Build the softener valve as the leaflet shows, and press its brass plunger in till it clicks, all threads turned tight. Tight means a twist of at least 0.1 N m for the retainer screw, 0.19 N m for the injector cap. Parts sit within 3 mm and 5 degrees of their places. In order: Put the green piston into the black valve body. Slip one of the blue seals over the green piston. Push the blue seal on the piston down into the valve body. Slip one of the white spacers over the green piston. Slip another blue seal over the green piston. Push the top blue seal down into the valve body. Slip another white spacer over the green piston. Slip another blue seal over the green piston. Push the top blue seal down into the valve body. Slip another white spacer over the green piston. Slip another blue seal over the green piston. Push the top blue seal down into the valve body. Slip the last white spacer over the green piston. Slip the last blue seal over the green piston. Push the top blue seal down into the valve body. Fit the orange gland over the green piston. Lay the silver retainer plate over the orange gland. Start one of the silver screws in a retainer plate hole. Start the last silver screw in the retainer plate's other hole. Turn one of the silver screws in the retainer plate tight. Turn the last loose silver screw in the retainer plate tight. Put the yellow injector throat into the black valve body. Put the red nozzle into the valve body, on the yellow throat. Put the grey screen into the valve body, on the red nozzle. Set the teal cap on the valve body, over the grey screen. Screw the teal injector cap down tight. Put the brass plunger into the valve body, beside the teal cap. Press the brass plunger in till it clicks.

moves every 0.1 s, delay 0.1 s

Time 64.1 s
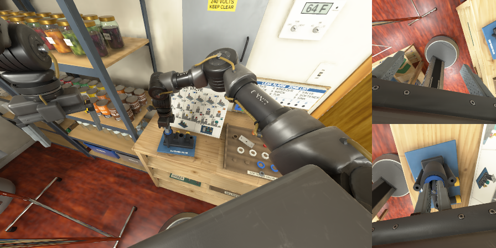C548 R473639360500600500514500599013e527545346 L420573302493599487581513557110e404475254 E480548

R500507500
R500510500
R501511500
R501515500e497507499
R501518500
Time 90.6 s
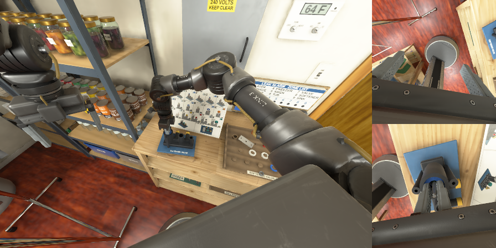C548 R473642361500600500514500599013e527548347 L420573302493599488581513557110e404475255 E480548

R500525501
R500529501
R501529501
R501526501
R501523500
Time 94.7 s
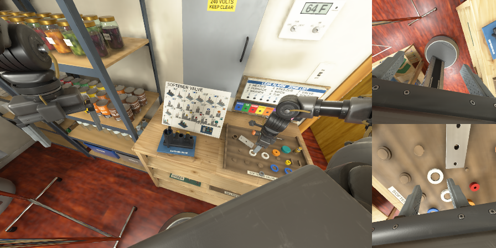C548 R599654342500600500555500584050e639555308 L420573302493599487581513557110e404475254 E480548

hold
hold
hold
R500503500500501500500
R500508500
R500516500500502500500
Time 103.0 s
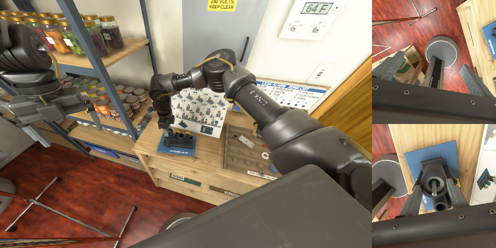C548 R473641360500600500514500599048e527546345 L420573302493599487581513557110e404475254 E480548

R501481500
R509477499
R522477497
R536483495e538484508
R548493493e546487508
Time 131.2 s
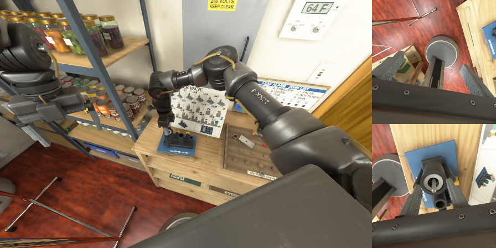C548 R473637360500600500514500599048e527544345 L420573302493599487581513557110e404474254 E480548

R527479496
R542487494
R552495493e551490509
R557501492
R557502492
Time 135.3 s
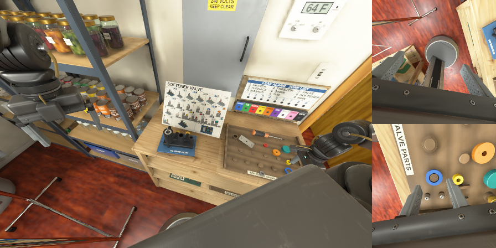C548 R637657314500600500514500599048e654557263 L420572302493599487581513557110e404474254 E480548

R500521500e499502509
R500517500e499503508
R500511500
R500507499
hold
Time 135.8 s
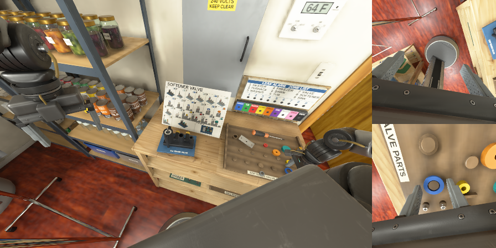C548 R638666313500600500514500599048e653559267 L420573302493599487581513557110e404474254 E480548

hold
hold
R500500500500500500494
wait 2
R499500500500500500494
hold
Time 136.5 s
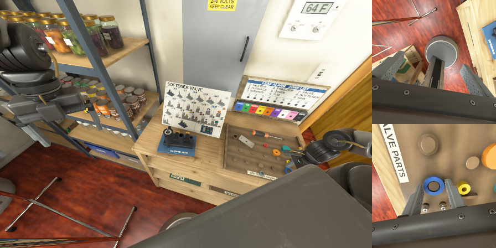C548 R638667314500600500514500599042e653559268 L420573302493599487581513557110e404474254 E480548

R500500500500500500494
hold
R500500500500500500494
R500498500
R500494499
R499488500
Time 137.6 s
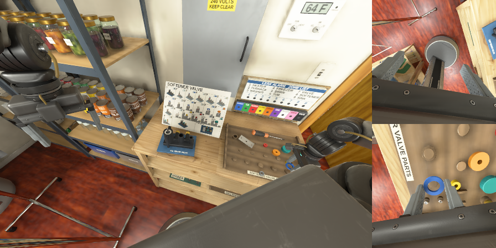C548 R632654317500600501514499599038e653558266 L420573302493599488581513557110e404474254 E480548

R454484527
R452487529
R452489528
R451489526
R450490523
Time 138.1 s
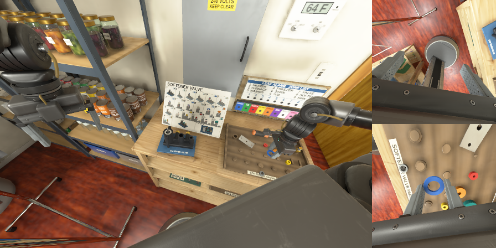C548 R608646330501600500514500599038e648555288 L420573302493599487581513557110e404474254 E480548

R450490522
R449489521e471492550
R449489520e468491547
R448489518e464489546
R448490515e459487544
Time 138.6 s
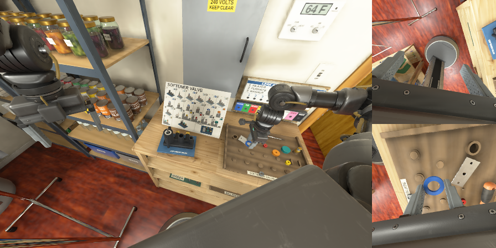C548 R582642341501600500514500599038e634553314 L420573302493599487581513557110e404474254 E480548

R446488514e457481542
R447489512e453483538
R446489511e453486534
R446490511e449484531
R445490510e448480527
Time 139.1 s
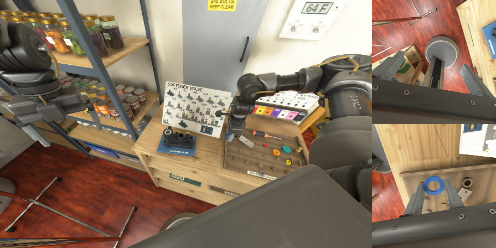C548 R554635348501600500514500599038e611545336 L420573302493599487581513557110e404474254 E480548

R446490510
R445491509
R445493509
R445495509
R445497509e447497510
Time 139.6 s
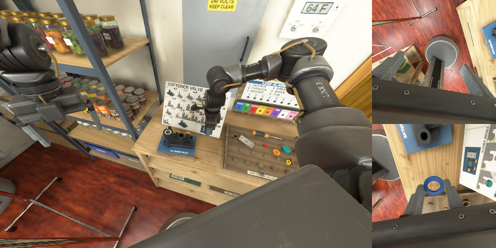C548 R526631353501600500514500599038e583538347 L420573302493599487581513557110e404474254 E480548

R446498508e448498507
R445499508e447499504
R448500507
R452500506
R458500505
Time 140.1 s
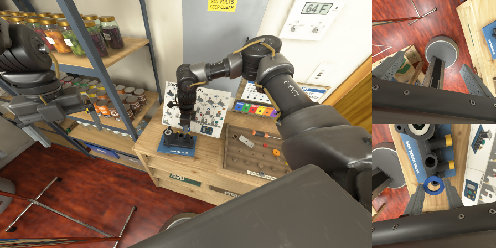C548 R498631357501600500514500599038e556538350 L420573302493599487581513557110e404475254 E480548

R463500505
R469499505
R474499504
R479500503
R483502502
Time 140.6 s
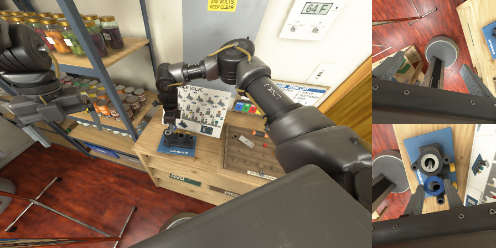C548 R481631359501600500514500599038e537540348 L420573302493599487581513557110e404475254 E480548

R485504502
R487506502
R490509502
R494512501
R498513500
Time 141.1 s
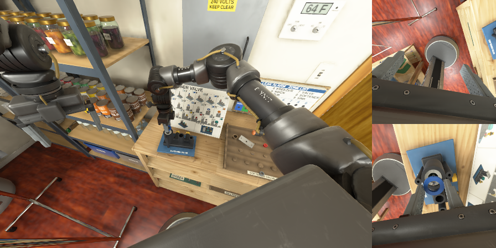C548 R474634360500600500514500599038e529542346 L420573302493599487581513557110e404475254 E480548

R500514499
R500512500e499504500
R500509500
R500505500
hold
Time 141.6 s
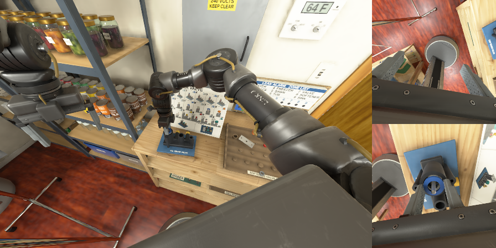C548 R473639360500600500514500599038e527545346 L420572302493599487581513557110e404474254 E480548

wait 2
R501500500
hold
R500501500
R500502500
R500502500
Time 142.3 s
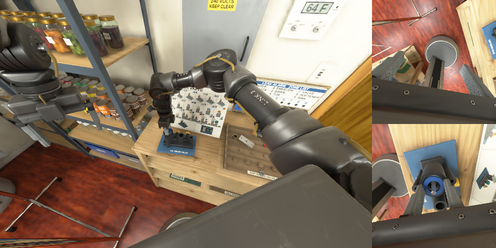C548 R474640360500600500514500599038e527546346 L420572302493599487581513557110e404474254 E480548

R500502500
hold
hold
R500502500500500500510
R500501500500500500507
hold
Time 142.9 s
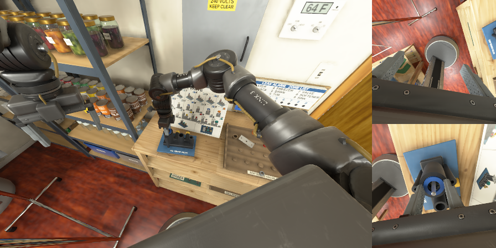C548 R474640360500600500514500599040e527546346 L420572302493599488581513557110e404474254 E480548

R500500500
R500499500
R500497499
R500495500
R500495500
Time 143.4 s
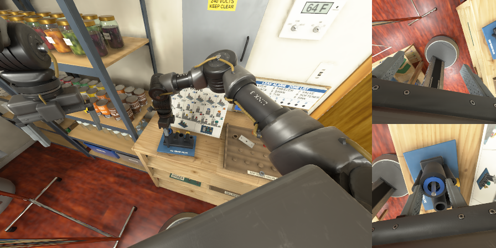C548 R474640360500600500514500599045e527546346 L420572302493599487581513557110e404474254 E480548

R500496500
hold
hold
R500500500500500500494
hold
hold
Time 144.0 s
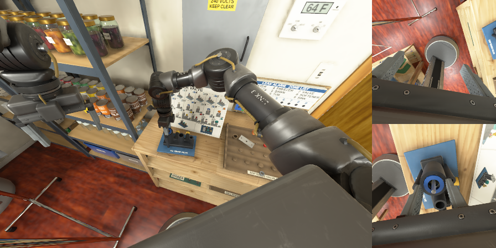C548 R474639360500600500514500599045e528545346 L420572302493599487581513557110e404474254 E480548

hold
R500500500500500500494
hold
R500500499500500500494
hold
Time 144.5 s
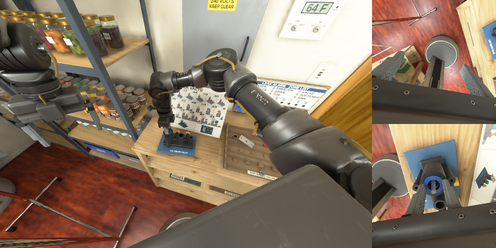C548 R474639360500600500514500599027e528545346 L420572302493599487581513557110e404474254 E480548

R500499500500500500494
hold
R500500500500500500494
hold
R500500500500500500497
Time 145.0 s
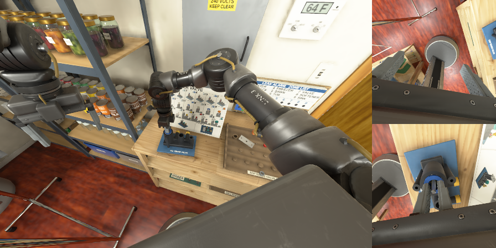C548 R474639360500600500514500599015e528545346 L420572302493599487581513557110e404474254 E480548

R500502500
R500505500
R500508500
R500509500
R500513500
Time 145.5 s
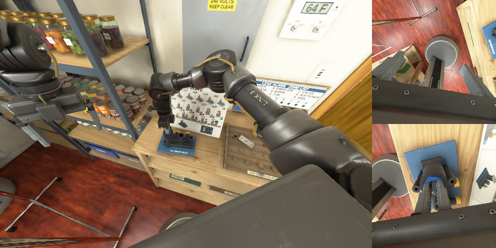C548 R473640361500600500514500599012e527546346 L420572302493599488581513557110e404474254 E480548

R500515500
R500518500
R500524500
R500539500
R500553500
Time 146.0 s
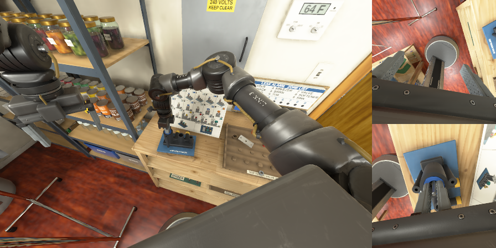C548 R473641362500600501515499599012e526548347 L420572303493599488581512557110e403475256 E480548

R498503505499500500500
hold
hold
hold
hold
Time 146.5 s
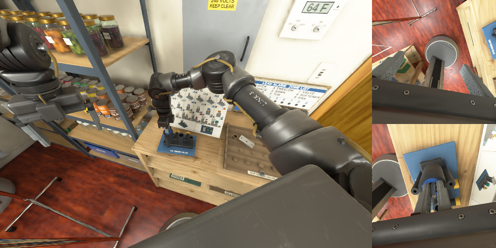C548 R473640361500600500515500599013e527547345 L420572302493599487581513557110e404474254 E480548

R500503501
R500502501
R500501501
R501500500
hold
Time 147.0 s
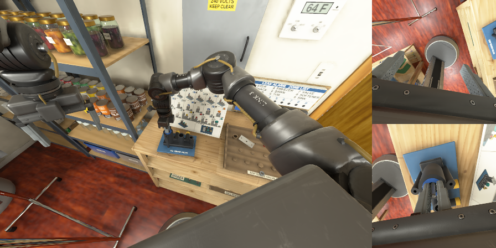C548 R473640361500600500515500599012e527547346 L420572302493599487581513557110e404474254 E480548

R501498500
R501497499
R502498498
R502499497
hold
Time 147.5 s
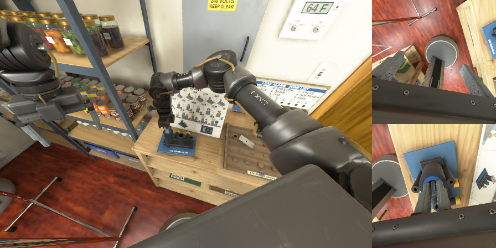C548 R474640361500600500515500599012e528547346 L420572302493599487581513557110e404474254 E480548

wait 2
R500501500
R499503499
R499504499
R500505500
R500508500
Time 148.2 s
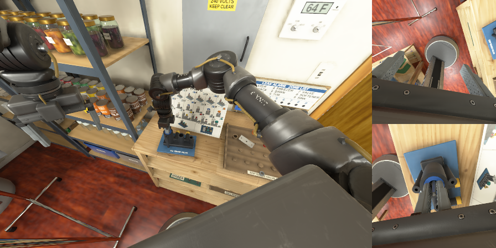C548 R473640360500600500515500599012e528547346 L420572302493599487581513557110e404474254 E480548

R500513500
R500518500
R500522500
R501523501
hold
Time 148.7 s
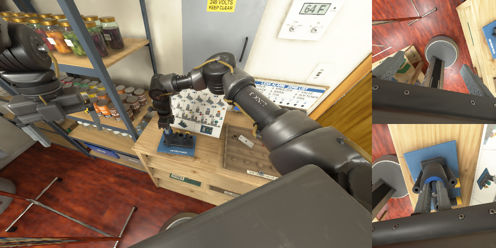C548 R473641362500600501515499599012e527548347 L420572302493599488581512557110e403475256 E480548

hold
R501535501
R501546501
R499503505 L498502506
R499499505
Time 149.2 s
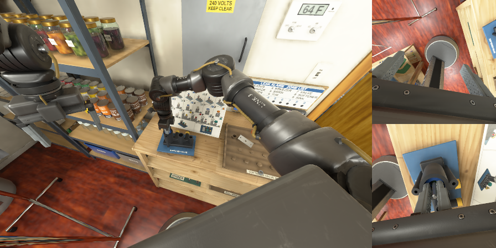C548 R472643363500600502515498599013e526550349 L420572303493599488581512557110e403475257 E480548

hold
hold
hold
R501502500
R501499499
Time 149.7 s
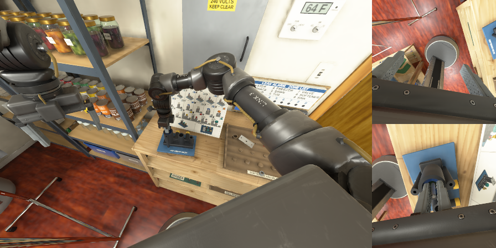C548 R473641362500600501515499599013e527548346 L420572302493599488581513557110e404474254 E480548

R502498497
R503497496
hold
R501499498
L500501500
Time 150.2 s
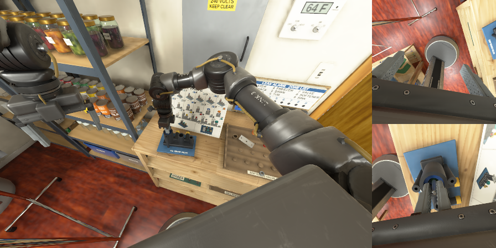C548 R474640360500600500515500599012e528548346 L420572302493599488581513557110e404474254 E480548

hold
hold
hold
R500500500
R499501500
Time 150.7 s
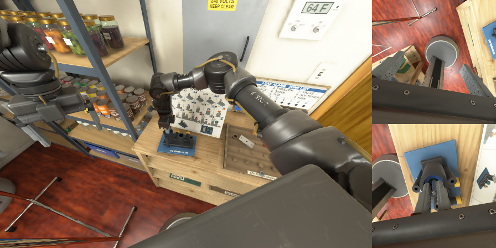C548 R474640360500600500515500599012e528548346 L420573302493599487581513557110e404474254 E480548

R499504500
R500506500
R500507500
R500508500
R500510499
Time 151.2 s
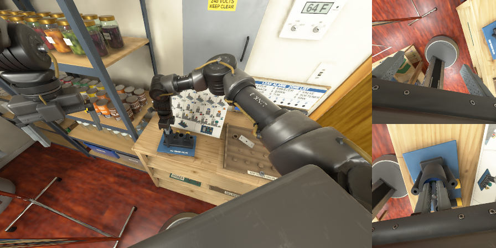C548 R473642360500600500515500599012e528549346 L420573302493599487581513557110e404474254 E480548

R501513499
R501517499499500500500
R501521499
hold
hold
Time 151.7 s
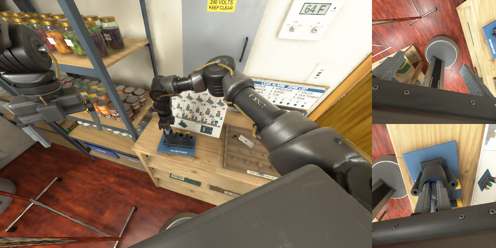C548 R473643362499600501515499599012e527550347 L420573302493599488581512557110e403475256 E480548

hold
R501536499
R501549499e493529498
R499503504
R499503504499500500500
L499500504
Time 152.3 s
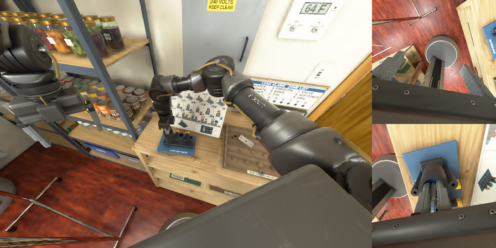C548 R473643361500600500515500599011e527550346 L420573302493599488581513557110e404475255 E480548

hold
hold
R500504500
R501506499
R501511498
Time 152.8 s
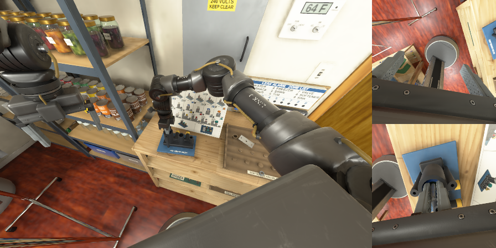C548 R473643361500600500515500599012e527550346 L420573302493599488581513557110e404475254 E480548

R501516498
R501521498
R501525499
hold
hold
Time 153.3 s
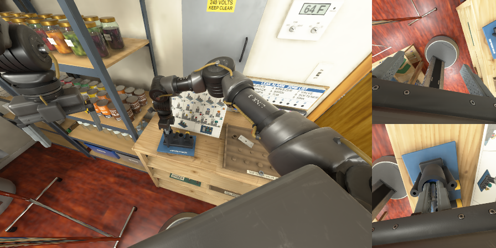C548 R473643363499600501515499599012e527551348 L420573302493599488581512557110e403475256 E480548

hold
hold
hold
R501537499
R501547499
R499503504
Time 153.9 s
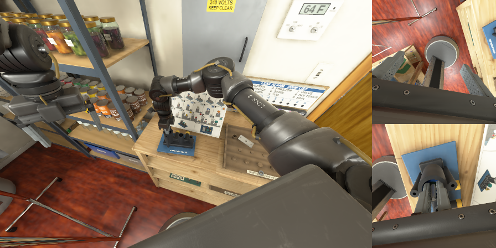C548 R472643363500600501515499599012e526551348 L420573302493599488581512557110e403475256 E480548

hold
L499501504
hold
hold
R499501502
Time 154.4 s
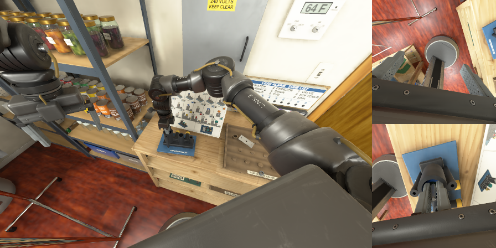C548 R473643362500600500515500599011e527551346 L420572302493599488581513557110e404475255 E480548

R500499500501500501500
hold
R500500500
R500503500
R500507500
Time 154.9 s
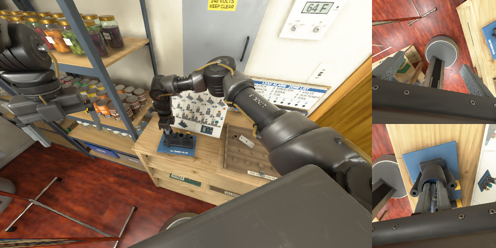C548 R473643361500600500515500599011e528551346 L420573302493599487581513557110e404475254 E480548

R500511500
R500516500
R500520500
R500523500
R500524500
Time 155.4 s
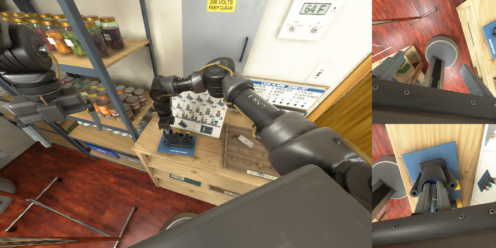C548 R473643362499600501515499599011e527552347 L420573302493599488581512557110e403475256 E480548

hold
hold
R501512499
R502502498500500500500
R502500497
hold
